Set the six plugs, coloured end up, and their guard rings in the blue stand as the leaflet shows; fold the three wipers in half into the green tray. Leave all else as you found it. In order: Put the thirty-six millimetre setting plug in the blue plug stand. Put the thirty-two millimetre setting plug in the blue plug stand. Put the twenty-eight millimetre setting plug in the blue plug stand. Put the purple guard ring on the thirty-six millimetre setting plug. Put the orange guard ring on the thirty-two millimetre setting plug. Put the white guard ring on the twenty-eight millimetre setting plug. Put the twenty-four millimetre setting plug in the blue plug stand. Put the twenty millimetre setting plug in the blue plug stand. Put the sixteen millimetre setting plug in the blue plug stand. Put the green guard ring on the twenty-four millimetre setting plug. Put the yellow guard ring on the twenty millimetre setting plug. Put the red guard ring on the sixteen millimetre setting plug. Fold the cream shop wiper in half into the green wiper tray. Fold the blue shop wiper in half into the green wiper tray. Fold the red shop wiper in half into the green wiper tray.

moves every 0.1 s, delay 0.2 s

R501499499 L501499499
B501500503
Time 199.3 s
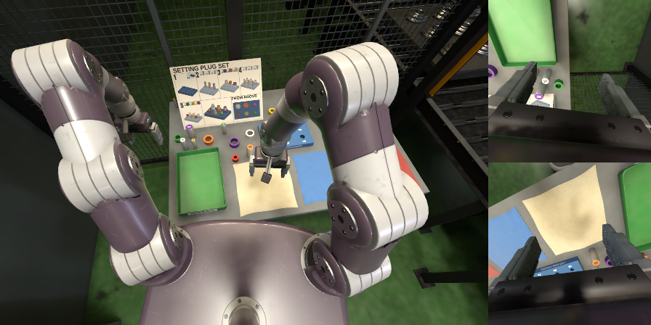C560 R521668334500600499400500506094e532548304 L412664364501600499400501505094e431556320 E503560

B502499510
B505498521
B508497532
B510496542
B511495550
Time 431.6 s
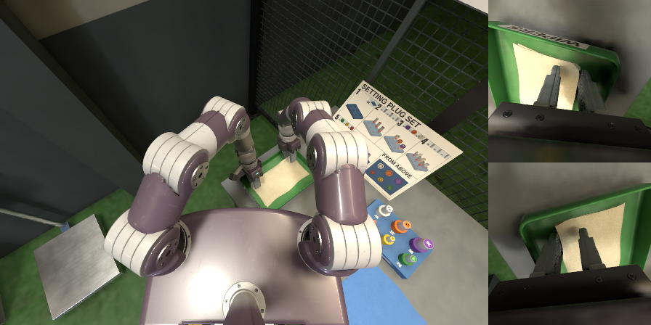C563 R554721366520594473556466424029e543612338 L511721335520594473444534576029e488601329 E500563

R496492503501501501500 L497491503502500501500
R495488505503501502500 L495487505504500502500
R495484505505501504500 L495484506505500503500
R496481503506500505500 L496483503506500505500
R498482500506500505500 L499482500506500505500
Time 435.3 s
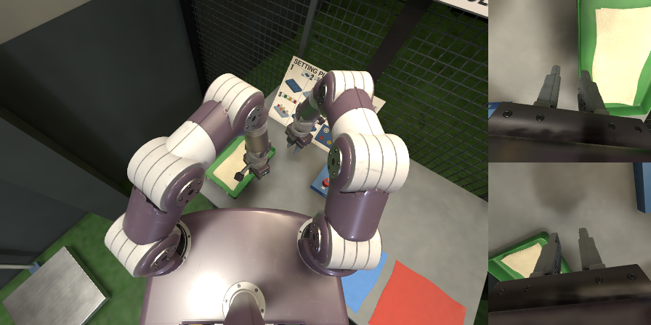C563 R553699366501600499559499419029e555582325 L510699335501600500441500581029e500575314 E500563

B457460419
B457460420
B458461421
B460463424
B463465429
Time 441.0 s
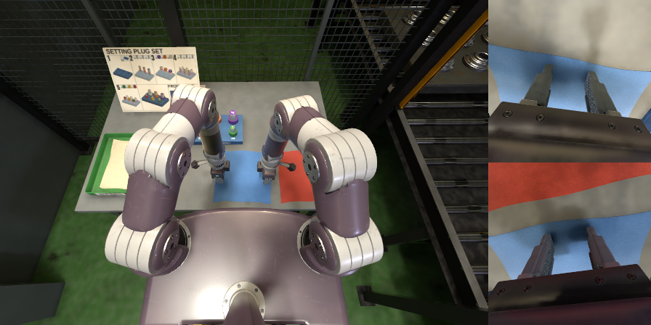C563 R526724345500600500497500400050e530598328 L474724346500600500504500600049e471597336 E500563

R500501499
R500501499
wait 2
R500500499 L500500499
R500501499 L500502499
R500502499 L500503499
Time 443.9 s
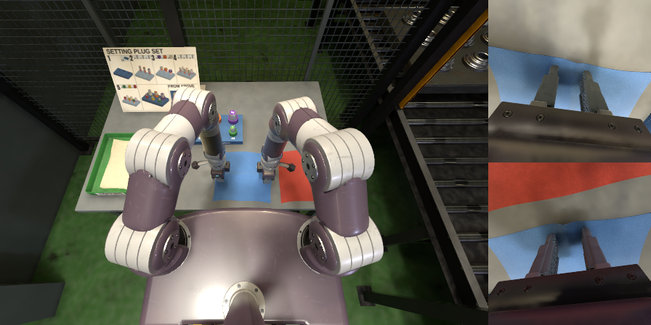C563 R526726345500600500497500400037e530600329 L474725346500600500504500600034e471599336 E500563

R500502500501500500497 L500501499500501500497
hold
R500502499500500500497 L500501498500500500497
hold
R500502500501500500497 L500501498500500500497
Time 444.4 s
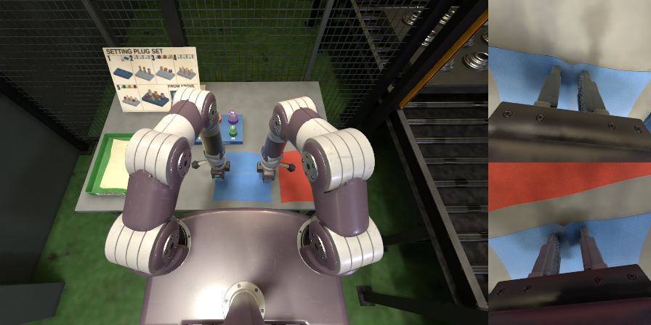C563 R526726345500600500497500400030e529600329 L474725347500600500505500600026e471599336 E500563

hold
R500502500500500501497 L500501499500500500497
hold
R500502500500500500497 L500501499500500500497
hold
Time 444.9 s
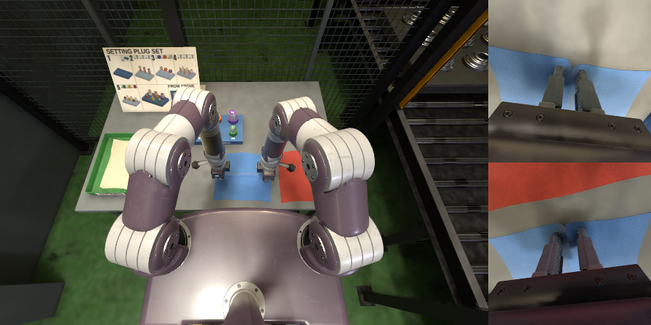C563 R526726345500600500496500400025e530600329 L474725346500600500505500600021e471599336 E500563

R500502499501500500497 L499501498500500500497
hold
R500502499500500500497 L500501498500500500497
hold
R500502499500500500497 L499501498499500500497
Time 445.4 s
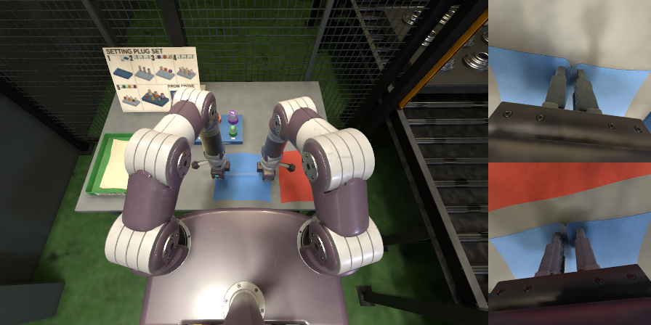C563 R525726345500600500496500400018e529600329 L474725346500600500504499600014e471599336 E500563

hold
R500502498500499500497 L499502498500500500497
hold
R501502498500500500497 L499501498500500500497
hold
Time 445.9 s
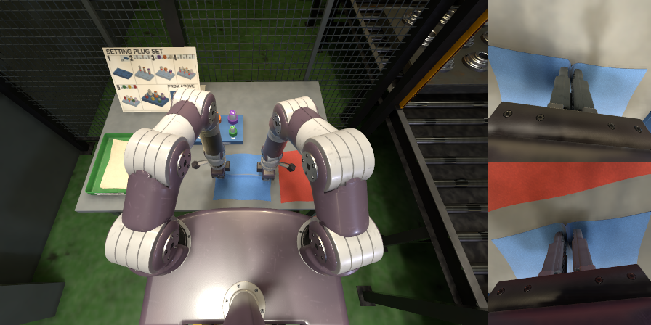C563 R525726345500600500497500400014e529600329 L474725346500600501504499600008e471599335 E500563

R501502498500500500497
hold
R501502498499500500497
hold
hold
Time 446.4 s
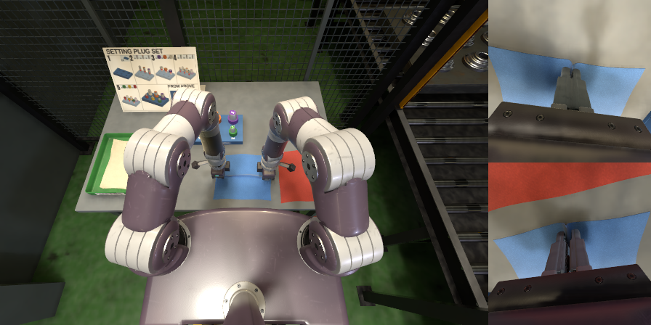C563 R525726345499600501497501400003e530600329 L474725346500600501504499600003e471599335 E500563

hold
hold
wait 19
R501499497500500499497 L499498498500500500497
R501495497 L499494498
R500488498500500500500 L500488498
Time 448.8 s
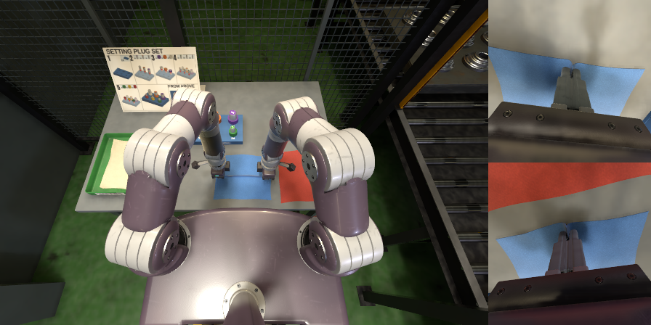C563 R526725345500600500497500400002e529600329 L474725346500600500504499600002e471598335 E500563

R500483499500500500504 L500483498499501500504
R500479499 L499479498
R500476499 L499476498500500500500
R500472499 L500473499
R500470499 L500470499
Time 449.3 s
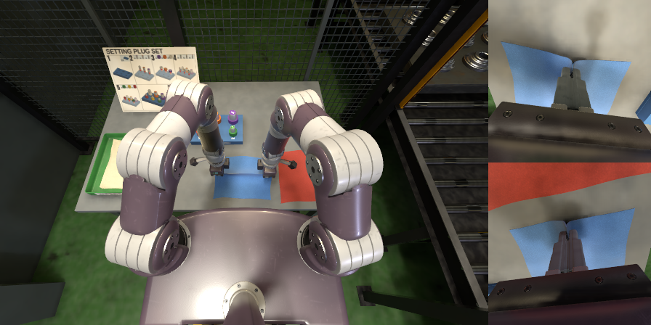C563 R525716345500600500497500400002e530591327 L474716346501600500505500600002e470589333 E500563

R501469498 L500469499
R501468498 L500468499
R500468499 L500468499
R500470499 L499469499
R500472500 L499472499
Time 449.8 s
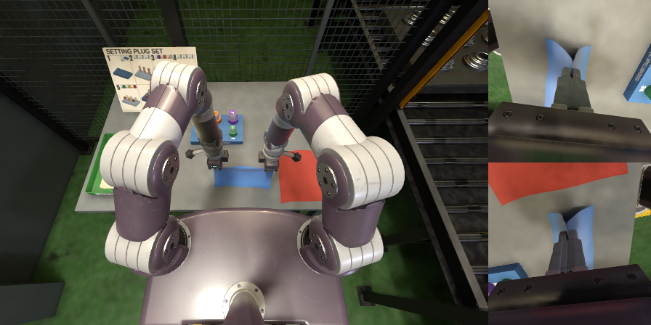C563 R526699345500600500497500400002e531576321 L474699346501600501505499600002e469574328 E500563

R500474499 L500475499
R501478499 L500478499
R501482499 L500481499
R500486499 L499486500
R500491499 L499491500
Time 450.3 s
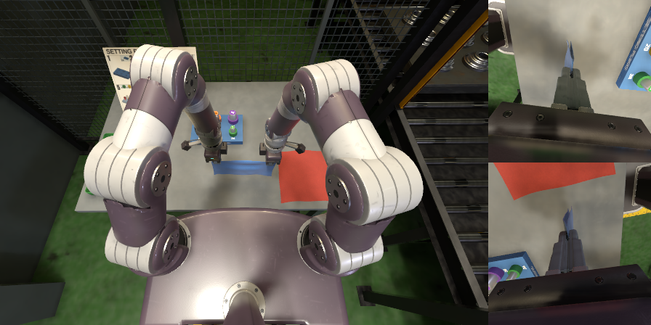C563 R526687345500600500497500400002e533566316 L474686346501600500505500600002e468563322 E500563

R500495500 L500495499
hold
hold
hold
hold
